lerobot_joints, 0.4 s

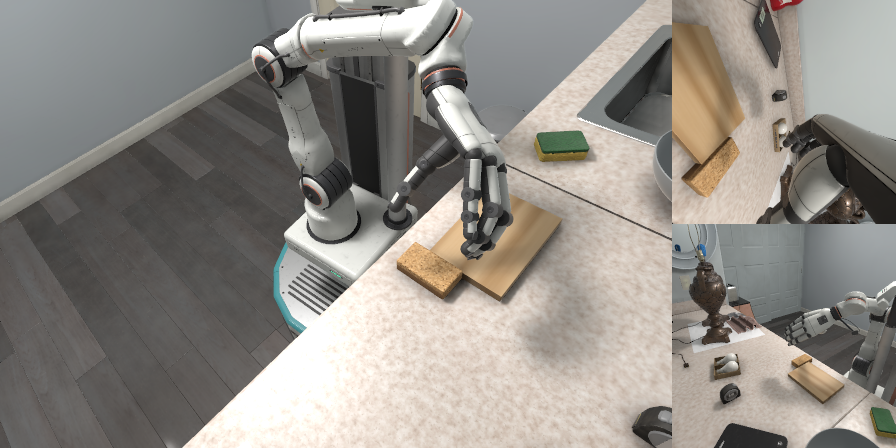R joints -89 -18 93 -66 78 -30, 246 437 162, 73 -6 -69, 9 100 1, 124, tips 21 -6 177, 30 139 178, 6 140 178, -17 140 173, -39 138 150. Torso joints 184. Camera 624 625 671, -44 -47 -76, -63 77 -12
{"j1.pos": -89.5, "j2.pos": -17.7, "j3.pos": 92.7, "j4.pos": -65.6, "j5.pos": 78.5, "j6.pos": -30.0, "grip.pos": 91, "thumb_x.pos": 20.9, "thumb_y.pos": -6.1, "thumb_z.pos": 177.0, "index_x.pos": 30.0, "index_y.pos": 139.3, "index_z.pos": 178.3, "middle_x.pos": 5.5, "middle_y.pos": 139.5, "middle_z.pos": 177.9, "ring_x.pos": -17.4, "ring_y.pos": 139.7, "ring_z.pos": 172.9, "little_x.pos": -38.9, "little_y.pos": 138.2, "little_z.pos": 150.4, "t1.pos": 183.6}

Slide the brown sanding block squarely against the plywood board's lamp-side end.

{"done": true}
